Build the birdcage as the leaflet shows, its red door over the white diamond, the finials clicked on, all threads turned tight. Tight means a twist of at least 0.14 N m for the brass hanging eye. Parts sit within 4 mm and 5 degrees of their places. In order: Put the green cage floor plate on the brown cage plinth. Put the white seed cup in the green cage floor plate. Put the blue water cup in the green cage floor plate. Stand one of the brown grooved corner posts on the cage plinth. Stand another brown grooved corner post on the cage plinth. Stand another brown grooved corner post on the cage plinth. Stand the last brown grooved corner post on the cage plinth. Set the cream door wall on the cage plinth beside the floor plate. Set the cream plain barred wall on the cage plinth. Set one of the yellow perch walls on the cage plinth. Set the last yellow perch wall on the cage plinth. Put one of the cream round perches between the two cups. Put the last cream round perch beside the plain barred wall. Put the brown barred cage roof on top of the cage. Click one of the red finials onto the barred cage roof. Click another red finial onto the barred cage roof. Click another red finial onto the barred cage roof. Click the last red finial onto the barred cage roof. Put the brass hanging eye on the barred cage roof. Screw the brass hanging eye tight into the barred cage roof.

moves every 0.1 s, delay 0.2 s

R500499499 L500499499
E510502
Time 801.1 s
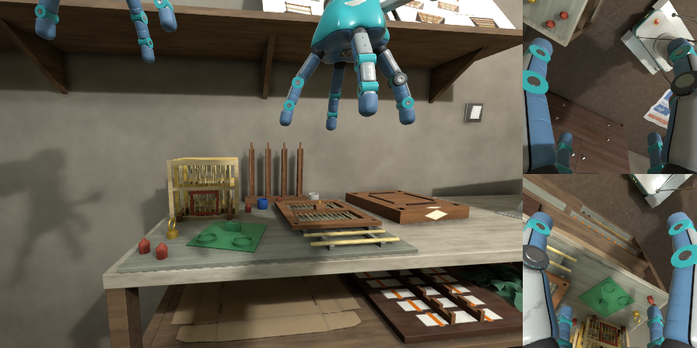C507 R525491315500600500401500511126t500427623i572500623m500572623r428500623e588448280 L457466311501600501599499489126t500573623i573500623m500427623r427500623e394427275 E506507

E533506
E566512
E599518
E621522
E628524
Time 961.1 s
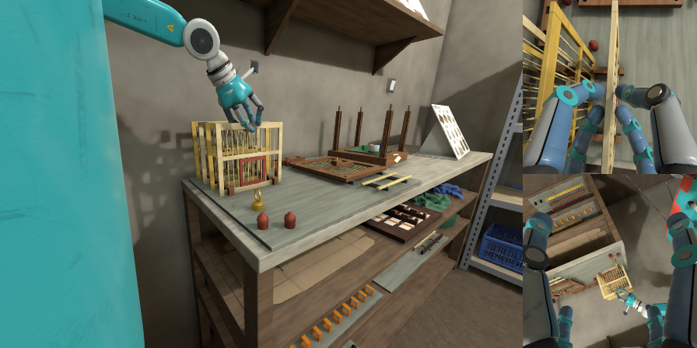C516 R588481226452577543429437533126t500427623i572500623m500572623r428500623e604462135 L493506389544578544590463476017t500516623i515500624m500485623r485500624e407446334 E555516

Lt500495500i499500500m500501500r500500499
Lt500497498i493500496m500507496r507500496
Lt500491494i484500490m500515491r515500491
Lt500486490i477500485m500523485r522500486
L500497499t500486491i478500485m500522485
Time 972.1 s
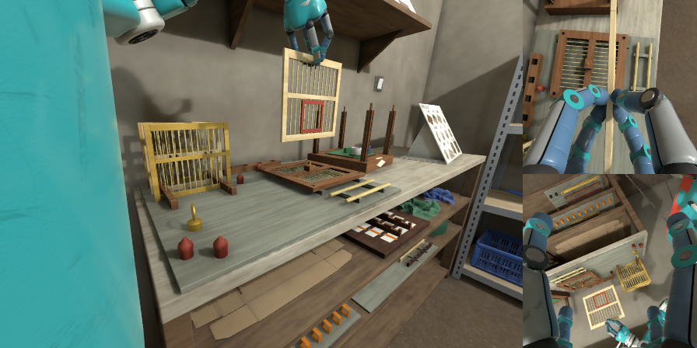C516 R587481226452577543429437533126t500427623i572500623m500572623r428500623e602462133 L531469380543580543590461482006t500510622i509500622m500490622r490500622e439455352 E555516

Li479497486r519497488 B463500500
Li479497486r519497488 B470500500
Li479497486r519497488 B478500500
Li479497486r519497488 B486500500
Li479497486r519497488
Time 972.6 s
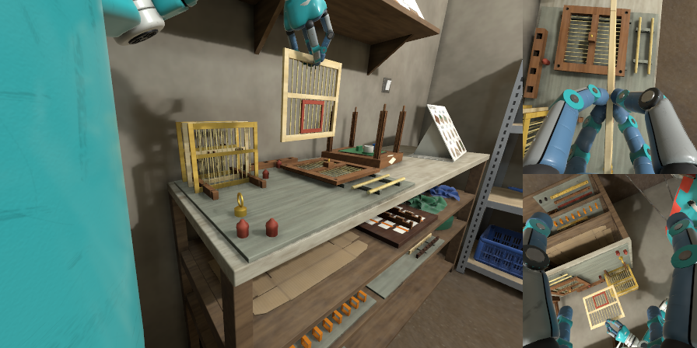C515 R587481226452577543429437533126t500427623i572500623m500572623r428500623e603462134 L531469380543580543590461482006t500510622i509500622m500490622r490500622e441456353 E555516

Li479497486r519497488
Li479497486r519497488
Li479497486r519497488
Li479497486r519497488
Li479497486r519497488
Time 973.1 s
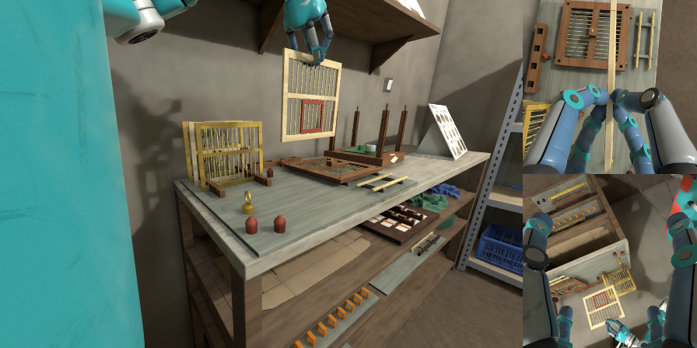C516 R588481226452577543430437533126t500427623i572500623m500572623r428500623e604462134 L531469380543580542590461483006t500510622i509500622m500490622r490500622e441455353 E555516

Li479497486r519497488
Li479497486r519497488
Li479497486r519497488
Li479497486r519497488
L498499500i479497486m500522485r519497488
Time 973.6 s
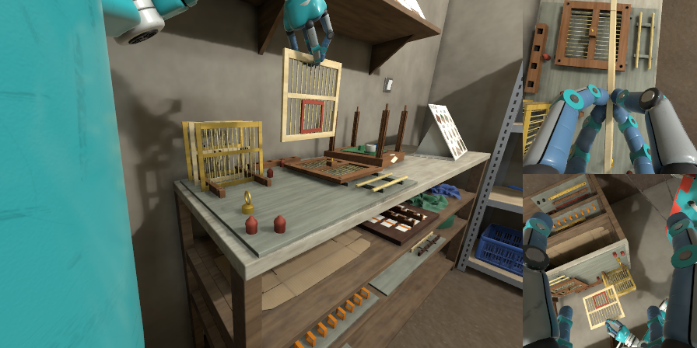C516 R588481226452577543429437533126t500427623i572500623m500572623r428500623e604462135 L531469380543580542590461482006t500510622i509500622m500490622r490500622e441455353 E555516

L491505500i479497486r519497488
L482513501500501500500i479497486r519497488
L472520503i479497486r519497488
L465524503500501500500i479497486r519497488
L462526502500502500500i479497486r519497488
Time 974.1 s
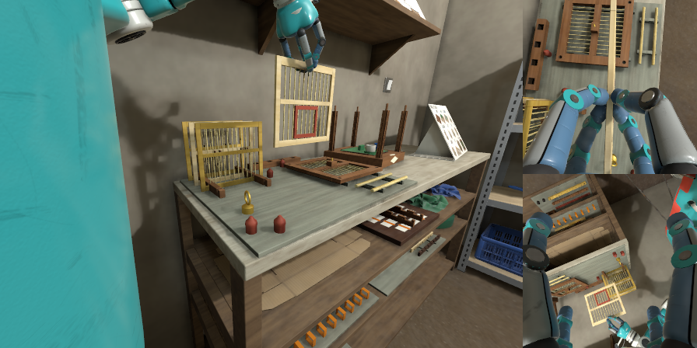C516 R588481226452577543429437533126t500427623i572500623m500572623r428500623e604462134 L524475381543580542590461482006t500510622i509500622m500490622r490500622e432456351 E555516

L461525501i479497486r519497488
L460524501499501499500i479497486r519497488
L459522503499502499500i479497486r519497488
L460521505i479497486r519496488
L463519507500501500500i479497486r519496488
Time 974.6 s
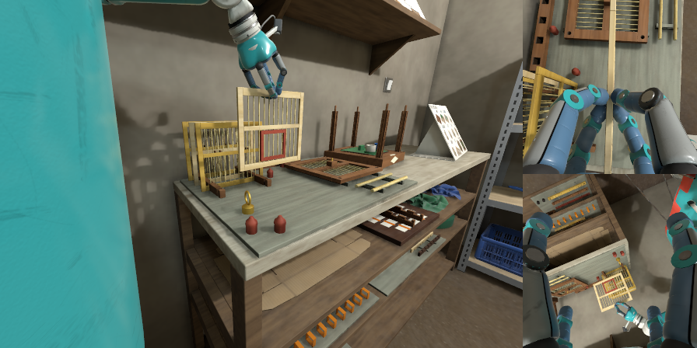C516 R588481226452577543429437533126t500427623i572500623m500572623r428500623e604462135 L502489383545579541589460479006t500510622i509500622m500490622r490500622e410448337 E555516

L469515507i479497486r519496488
L476511506500501500500i479497486r519496488
L487506503i479497486r519496488
Li479497486r519496489
Li479497486r519496489
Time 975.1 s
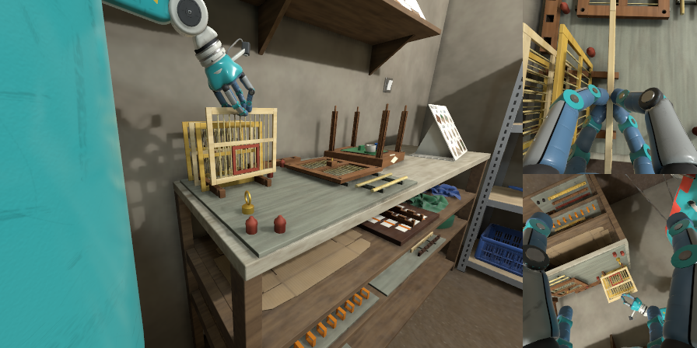C516 R587481226452577543429437533126t500427623i572500623m500572623r428500623e604462135 L488497386546579540589460477006t500510622i509500622m500491622r490500622e403442328 E555516

Li479497486r519496488
Li479497486r519496488
L499499499499501501500i479497486r519496488
L499501499i479497486r519496488
L500504500i479497486r519496488
L500507500i479496486r519496488
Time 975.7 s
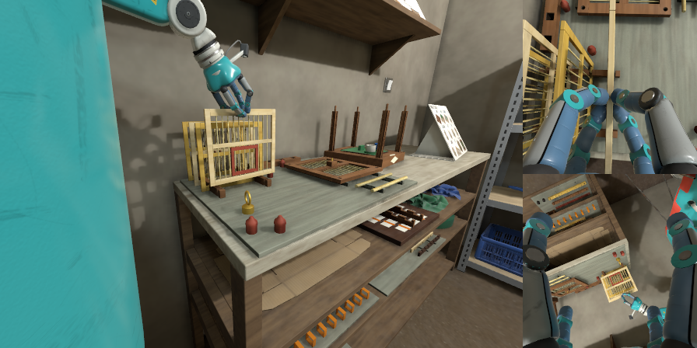C516 R587481226452577543429437533126t500427623i572500623m500572623r428500623e604462135 L488498386545580539589461477006t500510622i509500622m500491622r490500622e403442327 E555516

L499509500i479496486r519496488
L499511499i479496486r519496488
L499513499i479496486m500521486r519496488
L500516500i479496486r519496488
L501515501i480496486r519496488
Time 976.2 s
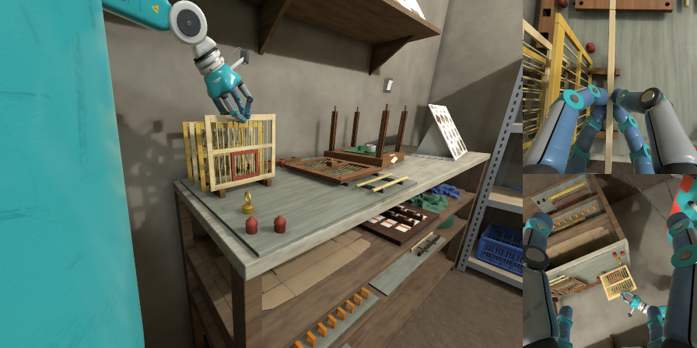C515 R587481226452577543429437533126t500427623i572500623m500572623r428500623e604462135 L488502386546580540589460477005t500510622i509500622m500491622r490500622e403443328 E555516

Lm500520487r520500487
hold
hold
L502507503
L502501503e500506504
L502496503498501501500
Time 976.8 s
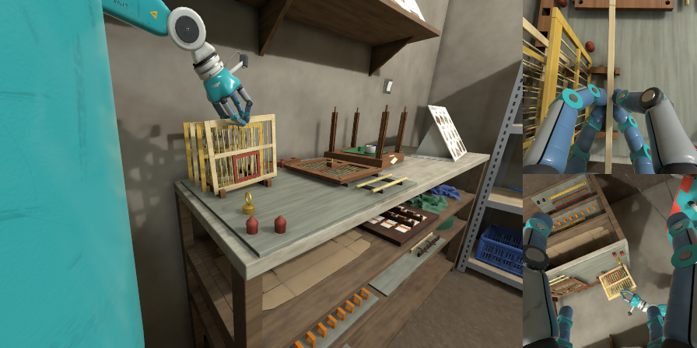C515 R587481226452577543429437533126t500427623i572500623m500572623r428500623e604462135 L488503386546579540589460476005t500510622i509500622m500491622r491500622e403442328 E555516

L501491501
L500487500
L499486499
L500490499
L500495500
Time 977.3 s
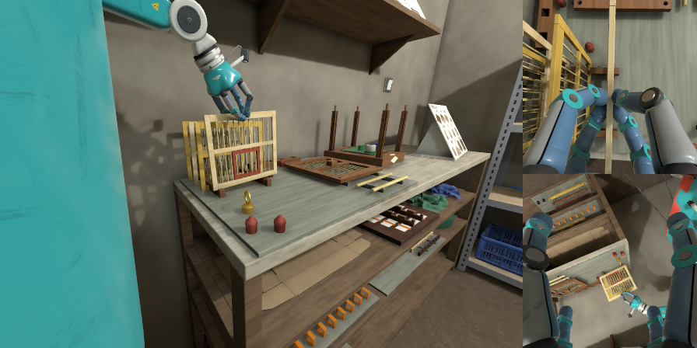C516 R588481226452577543429437533126t500427623i572500623m500572623r428500623e604462135 L488499386546581538589461476005t500510622i509500622m500491622r491500622e403443328 E555516

hold
hold
L500499500500500501500
L500499500499500502500
L500500500498500502500
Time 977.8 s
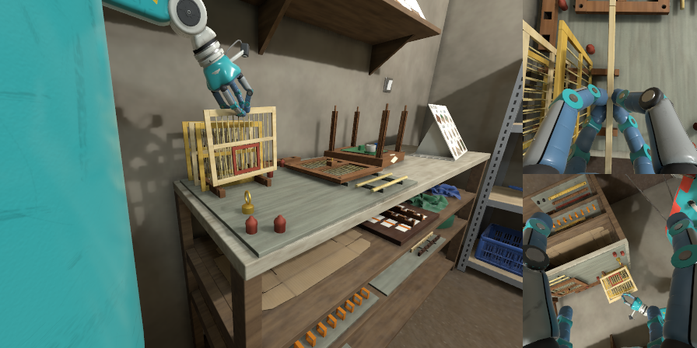C516 R587481226452577543429437533126t500427623i572500623m500572623r428500623e604462135 L488497386545581538589461476005t500510622i509500622m500491622r491500622e403443328 E555516

L500500500498500502500
L499500499499499502500
L499501499499499502500
L499504500499500501500
L500507500
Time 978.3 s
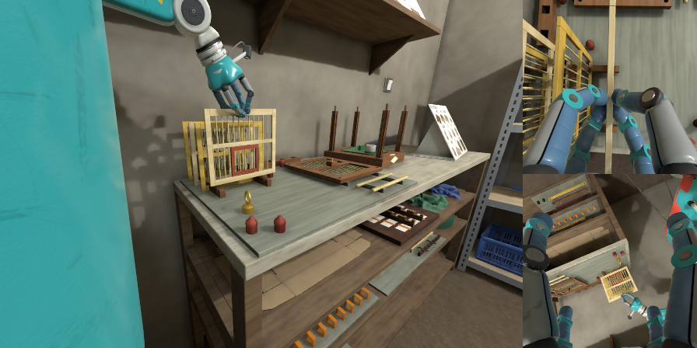C516 R587481226452577543429437533126t500427623i572500623m500572623r428500623e604462135 L488498386542583536591464478005t500510622i509500622m500491622r491500622e404444330 E555516

L500510499
L499511499
L499512500
L499512500
L499508500
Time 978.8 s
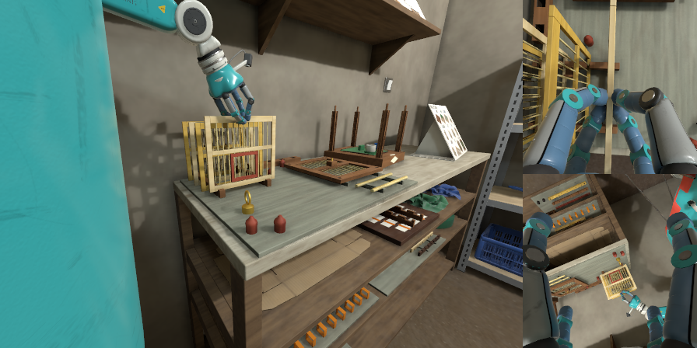C516 R588481226452577543429437533126t500427623i572500623m500572623r428500623e604462135 L488503386541584536591464478005t500510622i509500622m500491622r491500622e404444330 E555516

hold
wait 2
Lt500493496i489500494m500511494r511500494
Lt500501500i499500500m500501500r501500500
Lt500502500i501500500m500499500r499500500
Lt500502500i503500500m500498500r498500500
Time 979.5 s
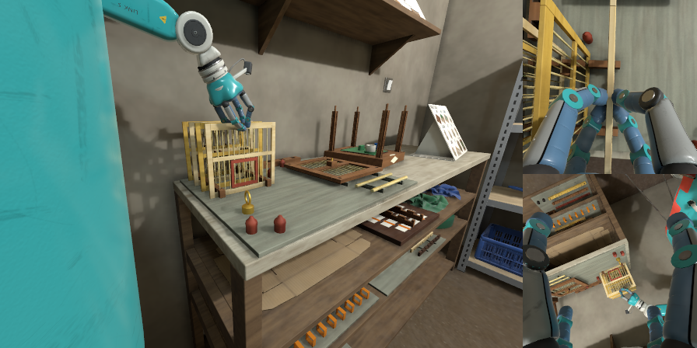C516 R587481226452577543429437533126t500427623i572500623m500572623r428500623e604462135 L488506386542584536591464478009t500512622i511500623m500489623r489500623e405445331 E555516

L500500500t500503499i503500499m500497499r497500499
Lt500506500i507500500m500493500r493500500
Lt500508500i508500500m500492500r492500500
Lt500505501i506500501m500493501r493500501
Lt500502501m500497501r497500501
hold
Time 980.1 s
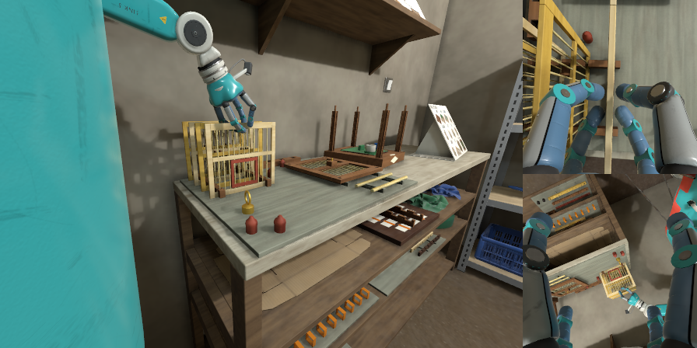C516 R588481226452577543429437533126t500427623i572500623m500572623r428500623e604462135 L488506386541584536591464478023t500519622i518500622m500482622r482500622e405445331 E555516

L500492499
L500481499
L500473499502499499500
L500473499505498498500
L500482499506498498500
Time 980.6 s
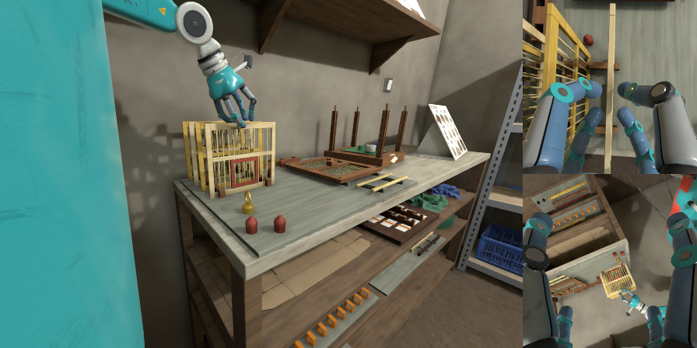C516 R588481226452577543429437533126t500427623i572500623m500572623r428500623e604462135 L488500386542583537591464478025t500519623i520500623m500480623r480500623e404444330 E555516

L500496499505498498500
L500504499504499499500
hold
hold
hold
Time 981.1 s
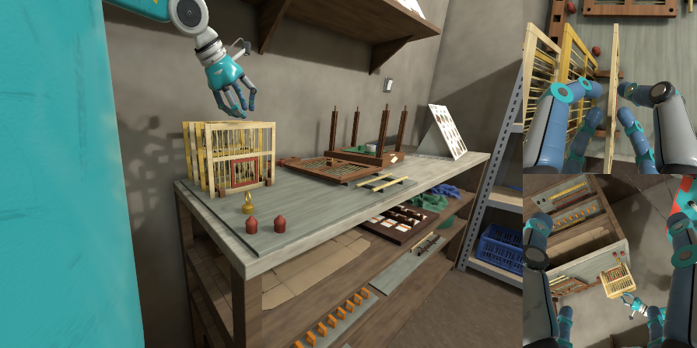C516 R588481226452577543429437533126t500427623i572500623m500572623r428500623e604462135 L488497386543579544590464478025t500519623i520500623m500480623r480500623e403442327 E555516

L499507500500500499500
L499515500
L498518499
L498517499
L499510499
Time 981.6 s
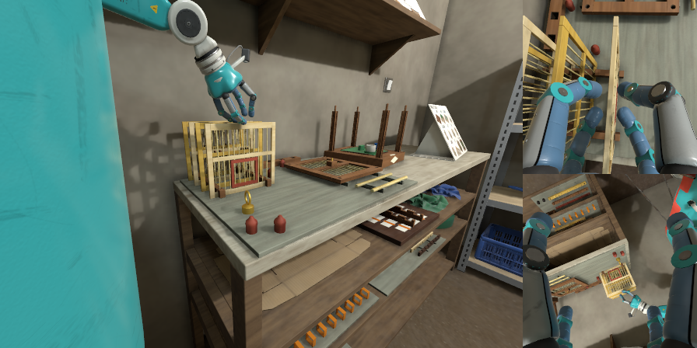C516 R587481226452577543429437533126t500427623i572500623m500572623r428500623e604462135 L488502386543578544590463478025t500519623i520500623m500480623r480500623e403442328 E555516

hold
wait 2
Lt500496500i496500500m500505500r505500500
hold
Lt500495500i496500500m500505500r505500500
Lt500495500i496500500m500506500r505500500
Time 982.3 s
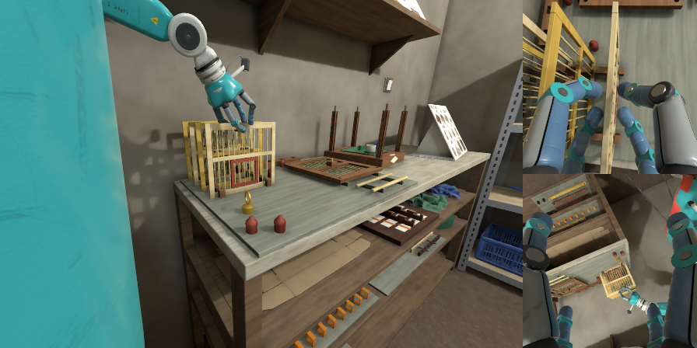C516 R588481226452577543429437533126t500427623i572500623m500572623r428500623e604462135 L488505385543578544590463478022t500518623i518500623m500482623r482500623e404443328 E555516

Lt500496500i496500500m500505500r505500500
Lt500495500i496500500m500506500r505500500
Lt500497500i495500500m500501499r506500499
Lt500501500i495500500r501500499
Lt500496498i495500497m500508496r506500497
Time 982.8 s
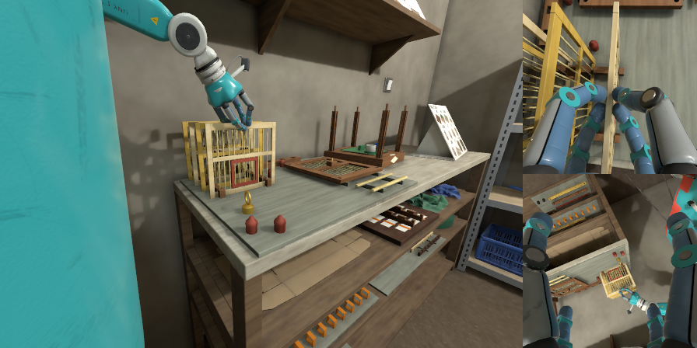C516 R588481226452577543429437533126t500427623i572500623m500572623r428500623e604462135 L488505385543578544590463478010t500512624i513500623m500488624r488500624e404443328 E555516

Lt500490494i487500492m500517491r514500492
Lt500484491i480500487m500524486r522500486
Lt500484491i480500487m500523486r523500485
L499494500
L500485500t500486491
L500479500500500499500r521500486
L499478500
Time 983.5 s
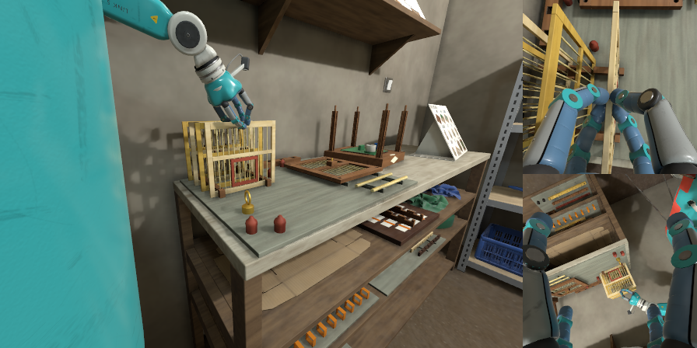C516 R588481226452577543429437533126t500427623i572500623m500572623r428500623e604462134 L488503386543579544590463478006t500509622i510500622m500490623r491500623e403442328 E555516

L506481499
L518486497
L531487496
L539484495
L543479495500499500500
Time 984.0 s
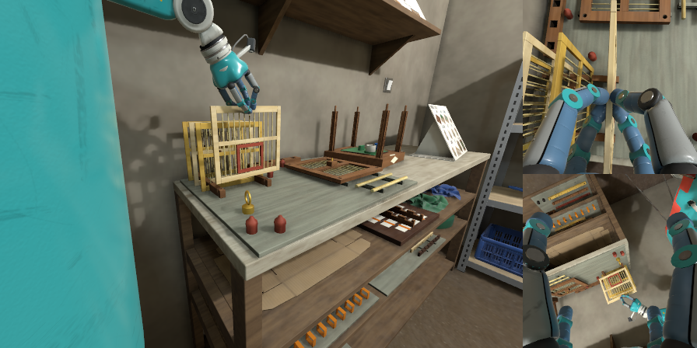C516 R587481226452577543429437533126t500427623i572500623m500572623r428500623e604462135 L496494385544578544590462478006t500509622i510500622m500490623r491500623e406444332 E555516

L543474496
L542471499501498500500
L541469500e547517528
L540469500501499500500e549510522
L538469500501499500500e549504516
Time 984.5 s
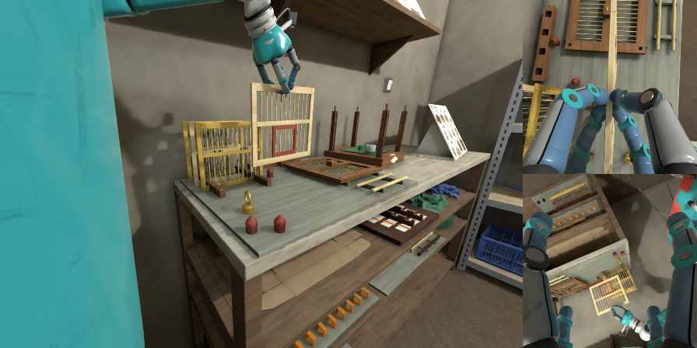C516 R587481226452577543429437533126t500427623i572500623m500572623r428500623e604462134 L519480383543578545590462480006t500509622i510500622m500490623r491500623e426456349 E555516

L532473501500498500500
L525477501
L516484500
hold
hold
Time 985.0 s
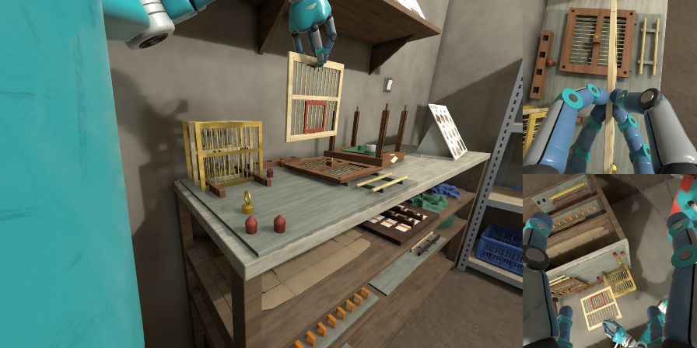C516 R588481226452577543429437533126t500427623i572500623m500572623r428500623e604462134 L534468384542579546591462482006t500509622i510500622m500490623r491500623e445457354 E555516

hold
hold
B502500500
B507500500
B515500500
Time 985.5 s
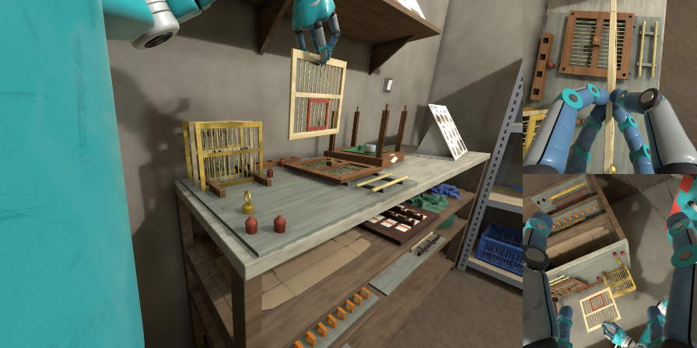C516 R587481226452577543429437533126t500427623i572500623m500572623r428500623e604462135 L535468384542578546591462482006t500509622i510500622m500490623r491500623e448457355 E555516

B523500500
L502500501 B531500500
B539500500
B545500500
B551500500
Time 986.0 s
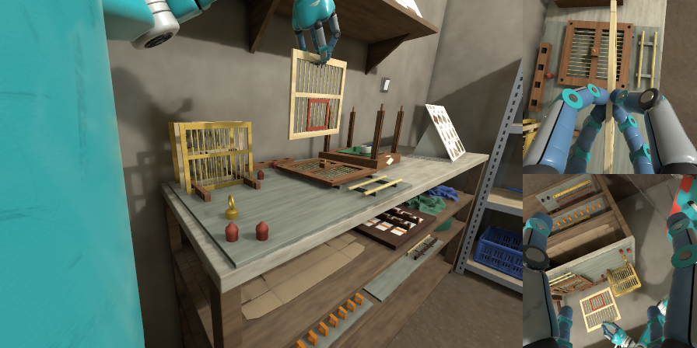C516 R587481226452577543429437533126t500427623i572500623m500572623r428500623e604462135 L535468384542578546591462482006t500509622i510500622m500490623r491500623e448457355 E555516

B557500500
B562500500
B565500500
B567500500
L499498499 B570500500
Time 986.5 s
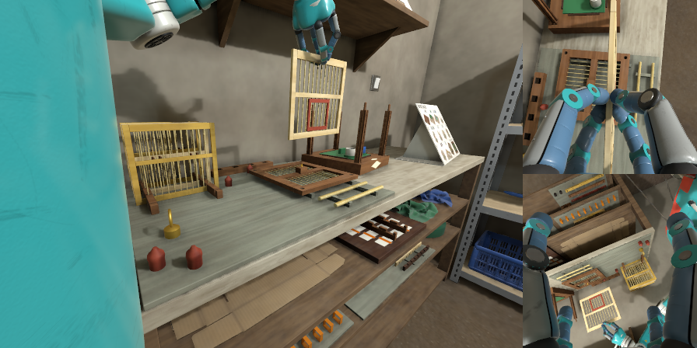C516 R588481226452577543429437533126t500427623i572500623m500572623r428500623e604462134 L535468384542578546591462482006t500509622i510500622m500490623r491500623e448457354 E555516

B571500501
B570500501
B569500501
B566500501
B563500501
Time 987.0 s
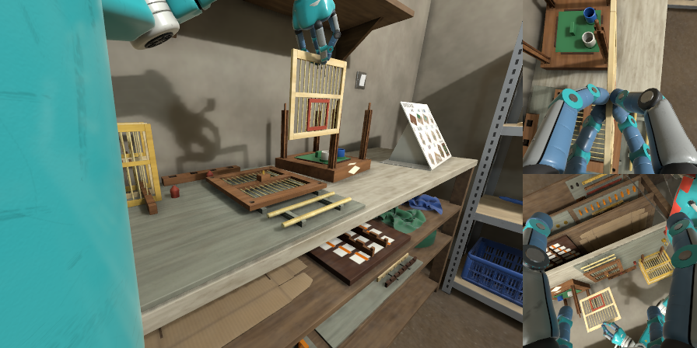C516 R588481226452577543430437533126t500427623i572500623m500572623r428500623e601462132 L535468384542578546591462482006t500509622i510500622m500490623r491500623e444457352 E555516

Li480500486m499522486 B559500501
Lm499522486 B554500501
Lm499522486 B549500501
Li481500487m499521486 B542500500
Lm499521486 B535500500
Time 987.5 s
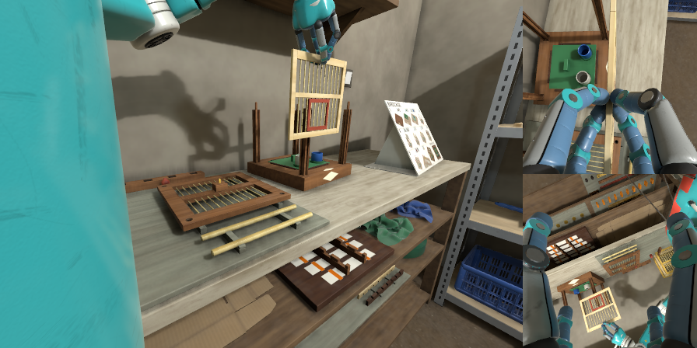C516 R587481226452577543430437533126t500427623i572500623m500572623r428500623e604462134 L535468384542579546591462482006t500509622i510500622m500490623r491500623e447457354 E555516

Lm499521486 B527500500
Lm499521487 B519500500
Lm499521487 B511500500
Lm499521487
Lm498521487
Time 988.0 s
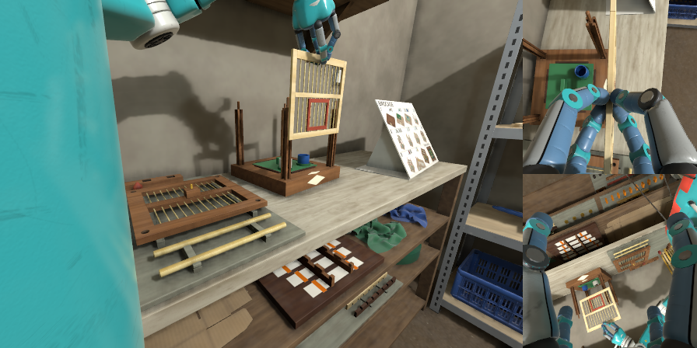C516 R587481226452577542430437533126t500427623i572500623m500572623r428500623e603462134 L535468384542579546591462482006t500509622i510500622m500490623r491500623e447457354 E555516

Lm498521487
Lm498521487
Lm498521487
Lm498521487
Lm498521487
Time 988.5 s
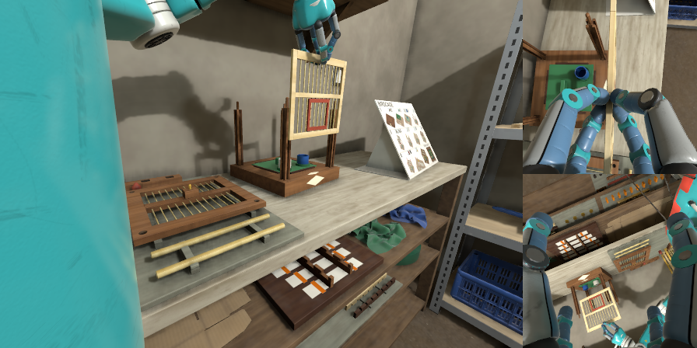C516 R588481226452577543430437533126t500427623i572500623m500572623r428500623e604462134 L535468384542578546591462482006t500509622i510500622m500490623r491500623e448457354 E555516

Lm498521487
Lm498521487
Lm498521487
L501494502m498521487
L506483508m498521487
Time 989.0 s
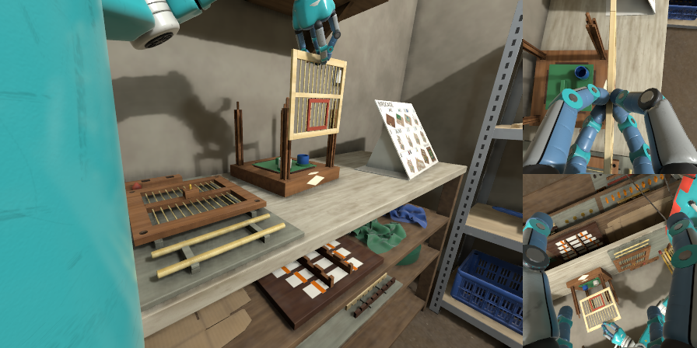C516 R588481226452577543429437533126t500427623i572500623m500572623r428500623e604462135 L535468384542578546591462482006t500509622i510500622m500490623r491500623e448457355 E555516

L510472515m498521487
L512465523500499500500m498521487
L510464526m498521487
L505469522498499500500m498521487
L501478516t499486491m498521487
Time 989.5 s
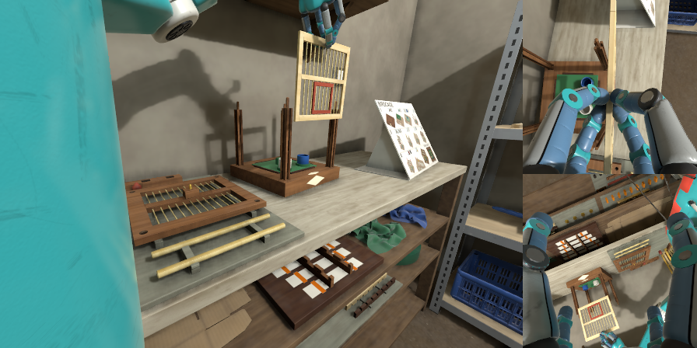C516 R587481226452577543429437533126t500427623i572500623m500572623r428500623e604462134 L540454393541579546591462483006t500509622i510500622m500490623r491500623e460452353 E555516

L499489508499500499500t499486491m498521487
Lt499486491m498521487
L499498499t499486491m498521487
Lt499486491m498521487
Lt499486491m498521487
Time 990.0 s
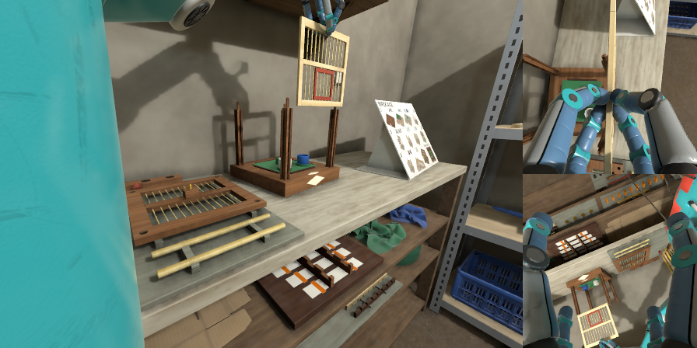C516 R588481226452577543429437533126t500427623i572500623m500572623r428500623e604462134 L541449398541580544591462484006t500509622i510500622m500490623r491500623e465449352 E555516

L499499499t499486491m498521487
L498504494t499486491m498521487
L497510487t499486491m498521487
L494516480t499486491m498521487
L491522476t499486491m497521487
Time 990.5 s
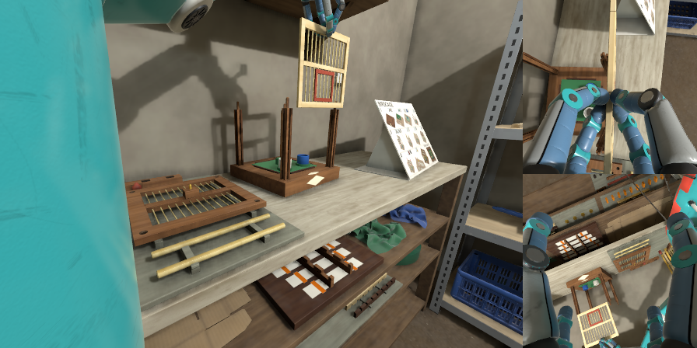C516 R588481226452577543430437533126t500427623i572500623m500572623r428500623e604462134 L541450396541580544591462484006t500509622i510500622m500490623r491500623e464450352 E555516

L488525475500501501500t499486491m497521487
L487525478t499486491m497521487
L488521482499501500500t499486491m497521487
L490516486t499486491m497521487
L493508492t499486491m497521487
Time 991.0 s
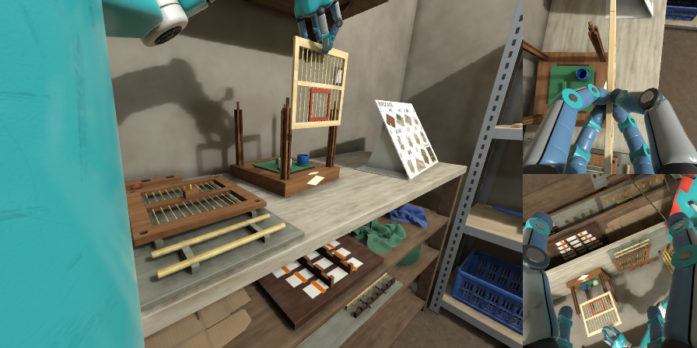C516 R588481226452577543429437533126t500427623i572500623m500572623r428500623e604462135 L535464383542580544591462483006t500509622i510500622m500490623r491500623e449456354 E555516

L497502497t499486491m497521487
Lt499486491m497521487
Lt499486491m497521487
Lt499486491m497521487
Lt499486491m497521487 B497500500
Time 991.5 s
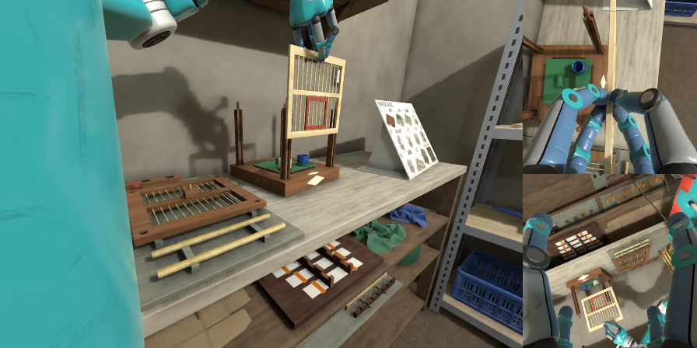C516 R587481226452577543429437533126t500427623i572500623m500572623r428500623e604462135 L533467381542580543591462483006t500509622i510500622m500490623r491500623e447456354 E555516

Lt499486491m497521487 B490500500
Lt499486491m497521487 B483500500
Lt499486491m497521487 B475500500
Lt499486491m497521487 B467500500
Lt499486491m497521487 B460500501
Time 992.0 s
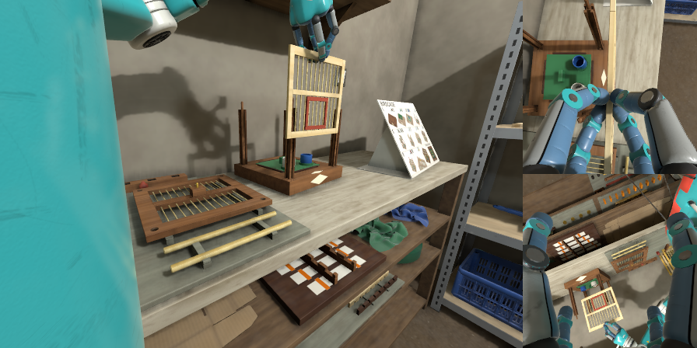C516 R587481226452577543430437533126t500427623i572500623m500572623r428500623e605462135 L533467381542580543591462483006t500509622i510500622m500490623r491500623e448456355 E555516

Lt499486491m497521487 B453500501
Lt499486491m497521487 B447500501
Lt499486491m497521487 B442500501
Lt499486491m497521487 B437500501
Lt499486491m497521487 B434500502
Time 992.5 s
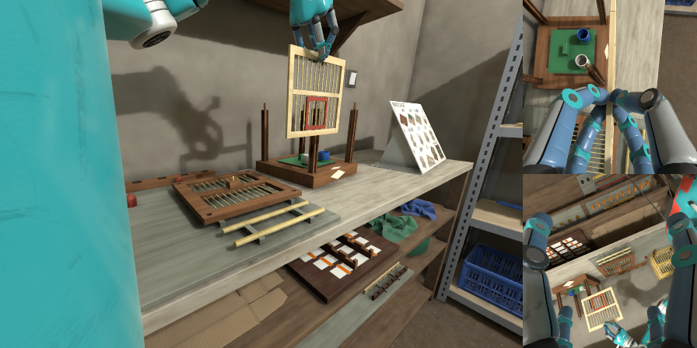C516 R587481226452577543430437533126t500427623i572500623m500572623r428500623e604462134 L533467381542580543591462483006t500509622i510500622m500490623r491500623e446456354 E555516

Lt499486491m497521487 B432500502
Lt499486491m497521487 B430500502
Lt499486491m497521487 B430500502
Lt499486491m497521487 B430500502
Lt499486491m497521487 B431500502
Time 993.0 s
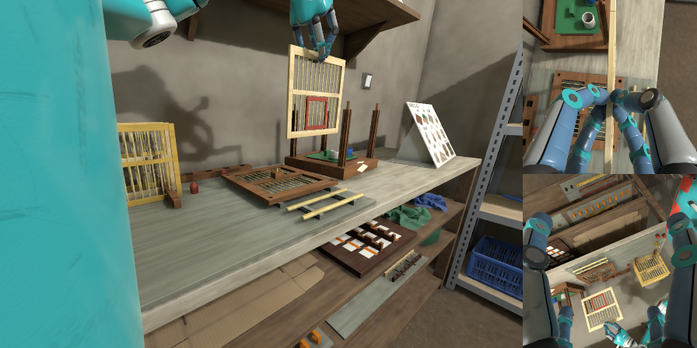C516 R587481226452577543429437533126t500427623i572500623m500572623r428500623e604462135 L533467381542580543591462483006t500509622i510500622m500490623r491500623e447456354 E555516

Lt499485491m497521487 B434500501
Lt499485491m497521487 B438500501
Lt499485491m497521488r522500486 B441500501
Lt499485490m497521487 B446500501
Lt499485491m497521487 B453500501
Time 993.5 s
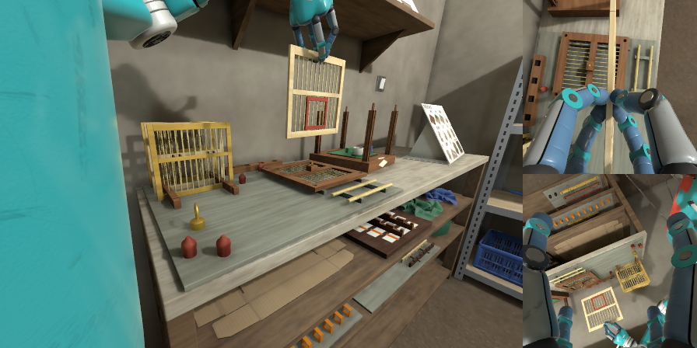C516 R587481226452577543429437533126t500427623i572500623m500572623r428500623e606462136 L533467381542580543591462483006t500509622i510500622m500490623r491500623e449457356 E555516

Lt499485491m496521487 B460500501
Lt499485491m496521487r522500485 B466500501
Lt499485491m496521487 B473500501
Lt499485491m496521487 B481500501
Lt499485491m496521487 B490500501
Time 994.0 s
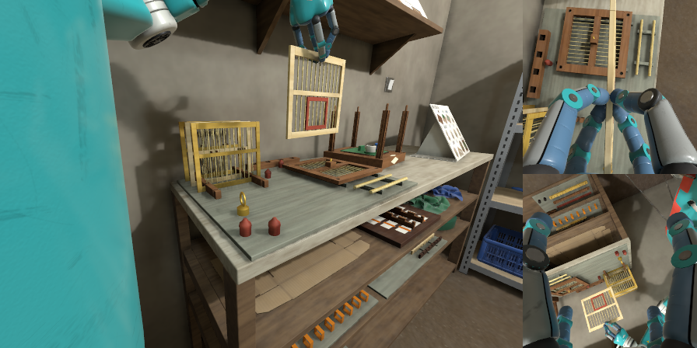C516 R587481226452577543429437533126t500427623i572500623m500572623r428500623e604462135 L533467381542580543591462483006t500509622i510500622m500490623r491500623e447457355 E555516

Lt499485491m496521487
Lt499485491i481500488m496521487
Lt499485491m496521487
Lt499485491m496521487
Lt499485491m496521487
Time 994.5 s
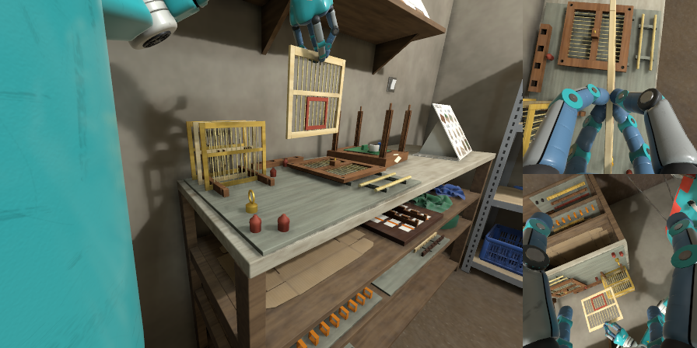C516 R588481226452577543430437533126t500427623i572500623m500572623r428500623e604462134 L533467381542580543591462483006t500509622i510500622m500490623r491500623e447456354 E555516

Lt499485491m496521487
Lt499485491m496521487
Lt499485491m496521487
Lt499485491m496521487
Lt499485491m496521487
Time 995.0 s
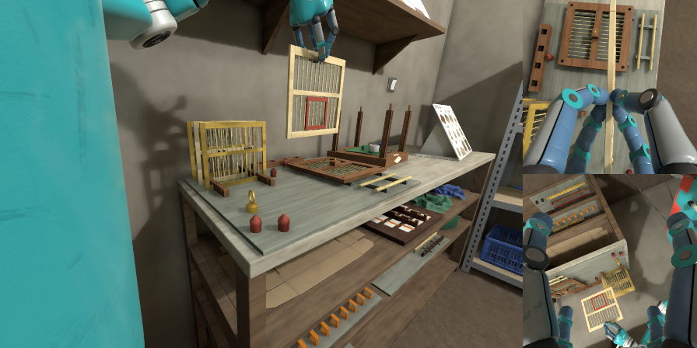C516 R588481226452577543429437533126t500427623i572500623m500572623r428500623e604462134 L533467381542580543591462483006t500509622i510500622m500490623r491500623e447456354 E555516

L495502500t499485491m496521487
L486509500500501500500t499485491m496521487
L476517501t499485491m496521487
L467523502500501500500t499485490m496521487
L463526501500502500500t499485490m496521487
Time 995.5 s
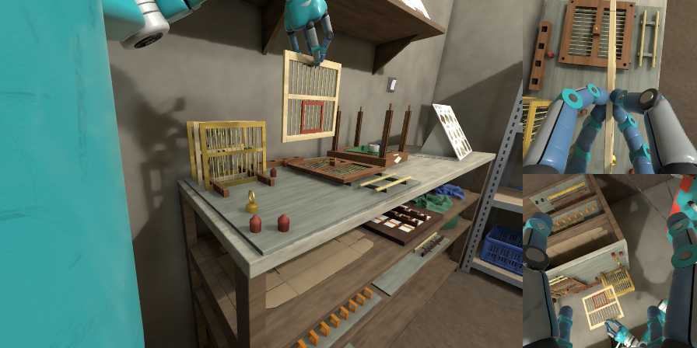C516 R588481226452577543430437533126t500427623i572500623m500572623r428500623e604462134 L528471382542580543591462482006t500509622i510500622m500490623r491500623e439457353 E555516

L461527501500503500500t499485490m496521487
L459527502500503500500t499485491m496521487
L459526503499502500500t499485491m496521487
L460524504499502500500t499485491m496521487
L461522506500502500500t499485491m496521487
